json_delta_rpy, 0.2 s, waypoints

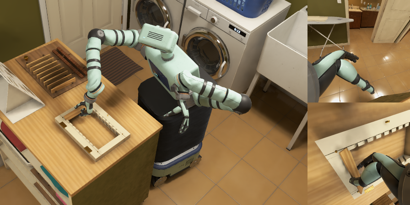R 631 -39 38, 59 -55 -59, -14 66 -74, 19, tips 12 17 104, 12 59 106, 5 37 55. L 370 398 255, 72 2 -69, 26 -93 25, 81, tips 13 10 103, 18 -89 104, 3 -89 105. Base. Camera 1101 1128 1505, -43 -52 -74, -83 55 10

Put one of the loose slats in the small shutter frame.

{"right": {"position": {"x": -1.2, "y": 6.1, "z": 4.9}, "grip": 0.26, "thumb": {"thumb_x": 0.0, "thumb_y": -2.4, "thumb_z": 0.0}, "index": {"index_x": 0.0, "index_y": 1.9, "index_z": 0.0}, "middle": {"middle_x": 0.0, "middle_y": 0.0, "middle_z": -0.1}}, "left": {"position": {"x": -0.2, "y": 0.2, "z": 0.0}}, "base": {"forward": 0.0, "left": 0.2, "turn_left": 0.0}}
